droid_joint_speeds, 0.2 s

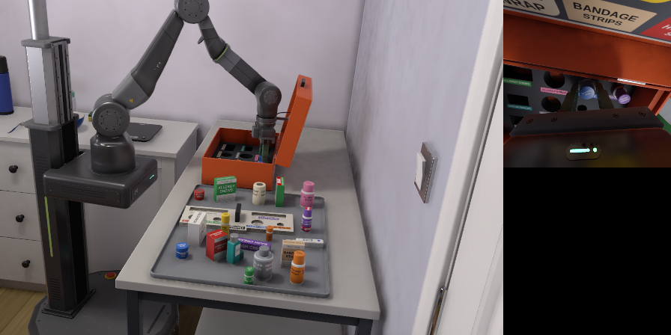R joints -25 43 86 0 51 4, 545 154 899, 0 0 -100, 35 -94 0, 34. Torso joints 457. Camera 800 -1412 1511, -17 91 -38, 98 21 6

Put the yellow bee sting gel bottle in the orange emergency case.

[0.00, -0.17, -0.03, -0.04, 0.18, 0.02, 0.67, 0.000]
